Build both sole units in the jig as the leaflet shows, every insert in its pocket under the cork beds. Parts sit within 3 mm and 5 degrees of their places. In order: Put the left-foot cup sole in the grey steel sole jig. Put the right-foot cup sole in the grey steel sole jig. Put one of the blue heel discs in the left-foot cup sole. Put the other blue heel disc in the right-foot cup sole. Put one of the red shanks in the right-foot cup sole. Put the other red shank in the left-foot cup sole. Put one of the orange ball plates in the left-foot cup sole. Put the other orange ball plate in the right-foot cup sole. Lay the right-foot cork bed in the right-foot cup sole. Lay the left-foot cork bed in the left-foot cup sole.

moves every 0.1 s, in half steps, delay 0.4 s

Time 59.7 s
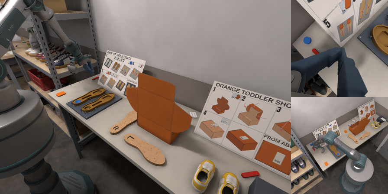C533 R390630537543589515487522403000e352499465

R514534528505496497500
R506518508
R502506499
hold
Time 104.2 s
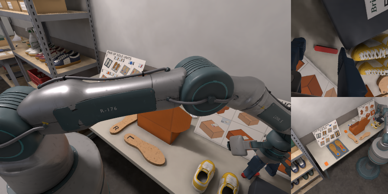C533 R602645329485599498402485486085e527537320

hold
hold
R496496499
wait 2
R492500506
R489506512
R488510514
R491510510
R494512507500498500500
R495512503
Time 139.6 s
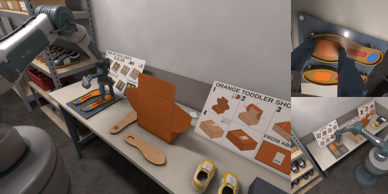C533 R426646465491599490437487423066e413515404

R503458480500508500500
R508456461500518500503
R512460435500532500500
R516468418500546500500
R521478408498556500500
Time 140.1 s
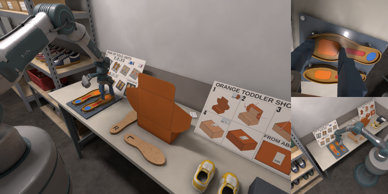C533 R426643464491599490437487423066e412513403

R521484408498562500500
R523490409498564500500
R522494411498566500500
R526498414498566500500
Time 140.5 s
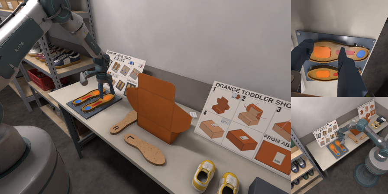C533 R428636453490599493423487438069e414501396

R527500416500566500500
R531502417500564500500
R533506417500564500500
R541514417498564500500
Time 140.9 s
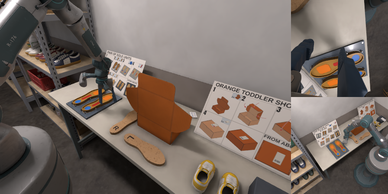C533 R433634435488599498403487478069e419490387

R550520422498562500500
R556526440498552500500
R557528461500542500500
R547526483500526500500
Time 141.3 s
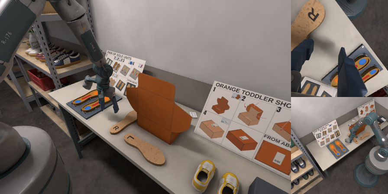C533 R439635418487599504404487524069e425485378

R533520498500512498500
R516508502
R504502501499500498500
hold
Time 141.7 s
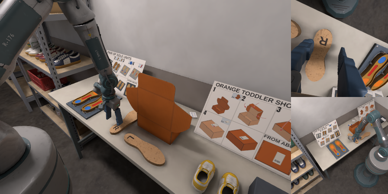C533 R450640406489599508420486558069e435487373

R496498499
hold
hold
hold
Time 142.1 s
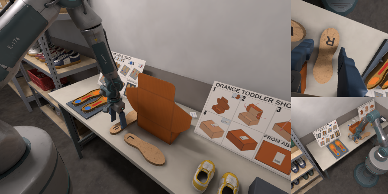C533 R455643406490599508423487562069e439490373

R496498499
hold
R496496499
hold
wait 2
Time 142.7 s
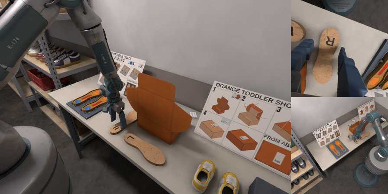C533 R455643406490599508423487562069e439490374

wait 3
R499508498
R499516498
R499518498502498500500
R499514498
R499512498500500500500
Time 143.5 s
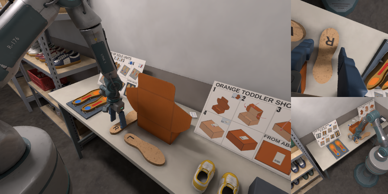C533 R455643406490599508423487562069e438489374

R498510500
R496510499
R497510497
R501510494
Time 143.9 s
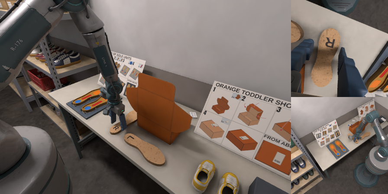C533 R455646406490599509422487562069e440492375

R506508493
hold
hold
hold
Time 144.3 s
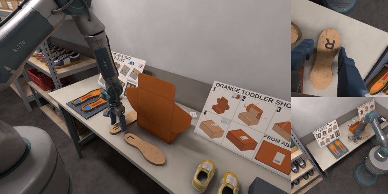C533 R455649406490599508423487562069e441494376

R498498500500500500479
hold
hold
hold
hold
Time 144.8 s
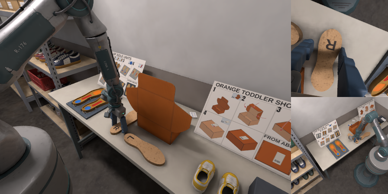C533 R456650405490599508423487562069e442495376

hold
R496484499
R496470499
R488452505
R475444517
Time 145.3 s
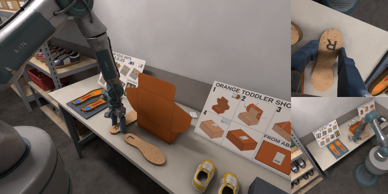C533 R456650405489599508423487562056e442495376

R454440538
R432444557
R416454572
R408466580
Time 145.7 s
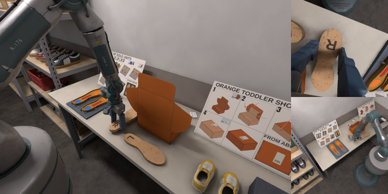C533 R456645405489599508423487562056e440491374

R405480584
R406492582
R416506574502502500500
R429516561
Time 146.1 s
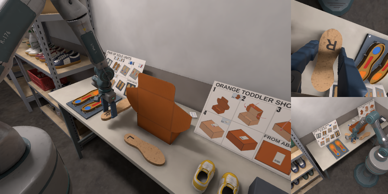C533 R443634416490599508423487562056e427484376

R453522542
R474524522
hold
R498504500
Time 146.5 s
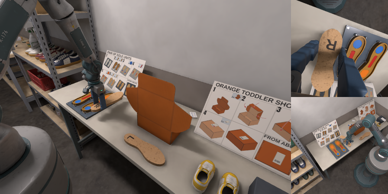C533 R423633434490599508423488563056e414485383

hold
R500498498
hold
hold
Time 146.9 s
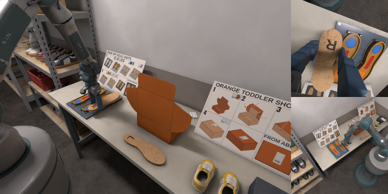C533 R418637438490599508423487563056e411489389

hold
R502498499
hold
hold
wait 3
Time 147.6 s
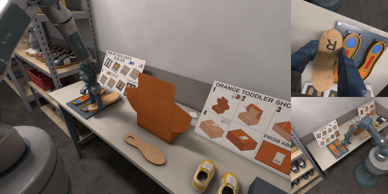C533 R418637439490599509423487563056e411489389

hold
R481494512
R462494530502502500500
R448498543504502499500
R447504547507500498500
R457506539507500496500
R470508528507500496500
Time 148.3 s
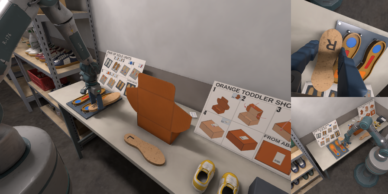C533 R417637439490599509423486563056e410489389

R484510515
R492510506502500499500
R498508500
R499508498
